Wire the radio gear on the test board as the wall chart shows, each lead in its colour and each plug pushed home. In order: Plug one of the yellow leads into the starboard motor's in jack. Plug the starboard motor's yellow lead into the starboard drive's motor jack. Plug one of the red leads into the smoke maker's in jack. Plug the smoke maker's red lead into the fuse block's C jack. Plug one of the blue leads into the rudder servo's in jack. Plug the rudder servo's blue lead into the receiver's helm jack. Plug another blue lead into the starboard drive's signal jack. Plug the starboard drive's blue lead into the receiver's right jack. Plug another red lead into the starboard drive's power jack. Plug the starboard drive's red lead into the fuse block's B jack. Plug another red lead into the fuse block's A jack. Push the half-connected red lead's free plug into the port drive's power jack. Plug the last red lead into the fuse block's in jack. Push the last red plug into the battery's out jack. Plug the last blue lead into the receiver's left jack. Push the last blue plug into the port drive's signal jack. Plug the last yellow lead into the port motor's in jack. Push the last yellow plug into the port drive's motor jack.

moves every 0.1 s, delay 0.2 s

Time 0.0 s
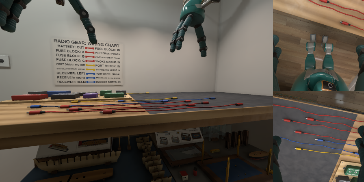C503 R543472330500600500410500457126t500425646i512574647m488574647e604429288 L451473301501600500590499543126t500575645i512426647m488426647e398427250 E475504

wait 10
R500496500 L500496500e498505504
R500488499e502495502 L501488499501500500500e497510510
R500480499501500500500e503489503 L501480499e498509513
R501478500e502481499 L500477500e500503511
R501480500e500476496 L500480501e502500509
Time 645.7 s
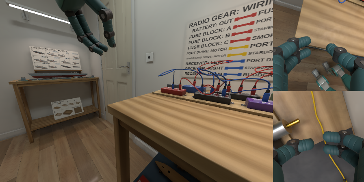C513 R669514319504599515592491538013t500485630i512515631m488515631e633449246 L476481318546582534579479443026t500522645i512479646m488479647e380436271 E500513

R499502504493492501500
hold
hold
hold
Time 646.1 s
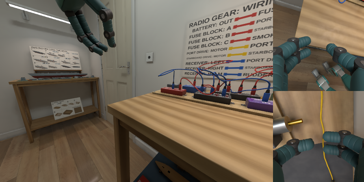C513 R668515321500600500582500558013t500485630i512515631m488515631e630452257 L476481318546582534579479443026t500522645i512479646m488479647e380436271 E500513

hold
hold
hold
R500501499
hold
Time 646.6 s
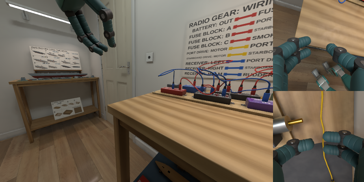C513 R668515321500600500582500558013t500485630i512515631m488515631e630452257 L476481318546582534579479443026t500522645i512479646m488479647e380436271 E500513

hold
hold
R501499499505506499500
R502499499509513498500
R503499498511515498500
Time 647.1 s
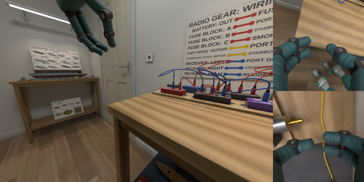C513 R668516321500600500582500558013t500485630i512515631m488515631e630452257 L476481318546582534579479443026t500522645i512479646m488479647e380436271 E500513

R503500499511515499500
R503500499511515499500
R503500499511515498500
R503499499511515498500
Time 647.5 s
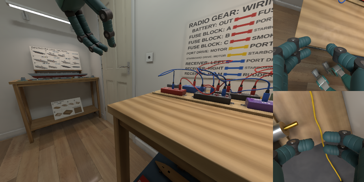C513 R669515320504599513591491542013t500485630i512515631m488515631e633449247 L476481318546582534579479442026t500522645i512479646m488479647e380436271 E500513

R502499499511515498500
R502500499511515498500
R503500499511515499500
R503500499511514499500
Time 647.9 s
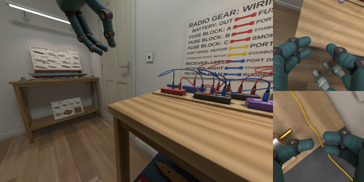C513 R671515320512595529598483514013t500485630i512515631m488515631e634447237 L476481318546582534579479443026t500522645i512479646m488479647e380436271 E500513

R503500499511514498500
R502500499511515498500e500499485
R502500500511515498500
R502500500511515498500
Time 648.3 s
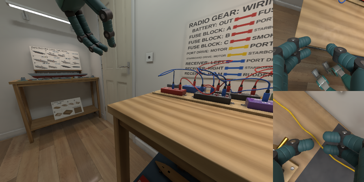C513 R672515320522589540597480489013t500485630i512515631m488515631e634444230 L476481318546582534579479443026t500522645i512479646m488479647e380436271 E500513

R503500499511515498500
R503500499511515499500
R502500500511515499500
R502500500511516498500
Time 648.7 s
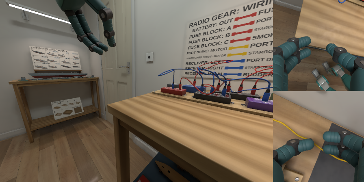C513 R674514320535581548591481464013t500485630i512515631m488515631e634443225 L476481318546582534579479442026t500522645i512479646m488479647e380436271 E500513

R502500500510515498500
R502500500507509499500
hold
hold
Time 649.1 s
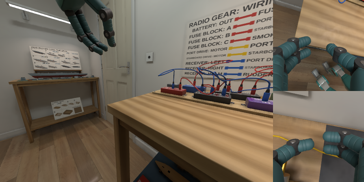C513 R675514320548572550580487442013t500485630i512515631m488515631e634443224 L476481318546582534579479443026t500522645i512479646m488479647e380436271 E500513

hold
hold
R503513503499500500500
R506525506
R506526506
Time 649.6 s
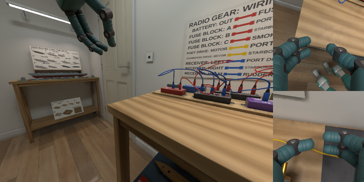C513 R675514320550570551579488440013t500485630i512515631m488515631e634443224 L476481318546582534579479443026t500522645i512479646m488479647e380436271 E500513

R503521503
R501514500
R500509500
R500505500
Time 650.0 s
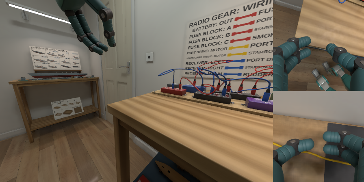C513 R677524322550571550579487440013t500485630i512515631m488515631e634445230 L476481318546582534579479443026t500522645i512479646m488479647e379436271 E500513

hold
R499505499m500500502
hold
hold
R499504499m500500503
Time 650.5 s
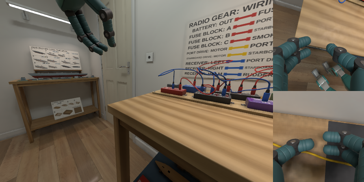C513 R678525323550570551579487440013t500485630i512515631m488514629e634446231 L476481318546582534579479443026t500522645i512479646m488479647e380436271 E500513

R499503499t500499500
R495502495
R490503490
R487503487
R483504485m500501501
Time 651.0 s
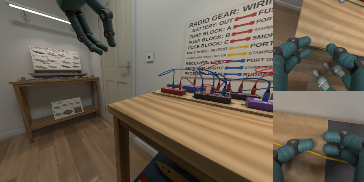C513 R677525322550570550578488439012t500485629i512515631m488514631e634445231 L476481318546582534579479443026t500522645i512479646m488479647e380436271 E500513

R481503483m500500499
R481504486t500496501
R484500493t500495501e500500489
R484494493497494497500t500493501m500500499
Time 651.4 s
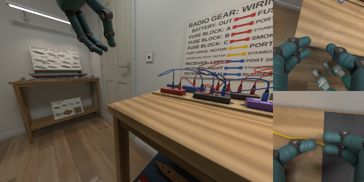C512 R675531313550571549576491436009t500488629i512515631m488515632e634451222 L477488316546582533579479442026t500522645i512479646m488479647e380443270 E500513

R484488493495490497500t500492501
R490487494493486498500t500493501
R497490498491484499500t500495501
R501491500490484500500t500498501
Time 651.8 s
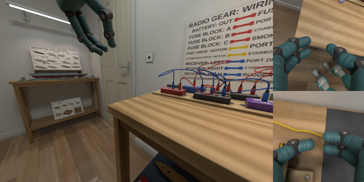C512 R671527310547574548580488442013t500484629i512515631m488514631e634450218 L477488316546582533579479442026t500522645i512479646m488479647e380443270 E500513

R500492500489484501500t500502500
R500491499489485502500t500504500
R500492500489485502500
R500493501489485502500
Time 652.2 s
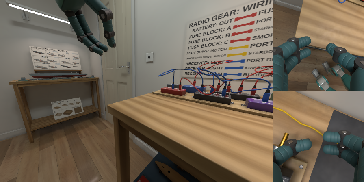C513 R669517314535581547591482462016t500481630i512515631m488514631e633441220 L476481318546582534579479443026t500522645i512479646m488479647e379436271 E500513

R500494501489484502500
R500495502489484502500
R500498504489485502500
R500500506489485502500
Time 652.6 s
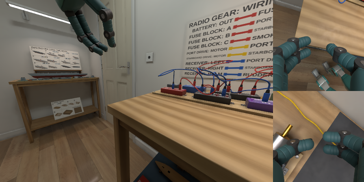C513 R669514314523589539597481487013t500484630i512515631m488514631e633442223 L476481318546582534579479443026t500522645i512479646m488479647e380436271 E500513

R500501507489485502500
R500502507489485502500
R500502507489485502500
R500502508489485502500
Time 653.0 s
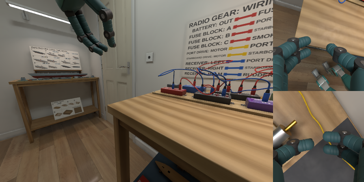C513 R669514316510596526598485516013t500485630i512515631m488514631e634445232 L476481318546582534579479443026t500522645i512479646m488479647e380436271 E500513

R500502508489486502500
R500502508489486502500
R500502507488485501500
R500502507489486501500
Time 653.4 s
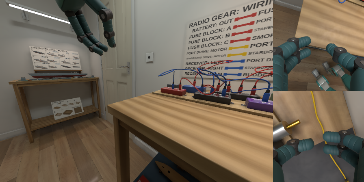C513 R668515319502599512592493539013t500485630i512515631m488514631e633449245 L476481318546582534579479443026t500522645i512479646m488479647e380436271 E500513

R499501505494492501500
R500501502498497500500
R501500499
hold
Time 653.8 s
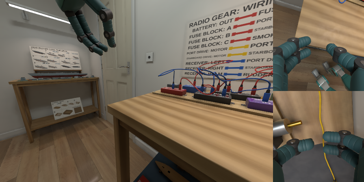C513 R668515321500600500584501554013t500485630i512515631m488514631e630453258 L476481318546582534579479443026t500522645i512479646m488479647e380436271 E500513

R500500500501501500500
R501500500505507499500
R503500499509512498500
R503500497510514498500
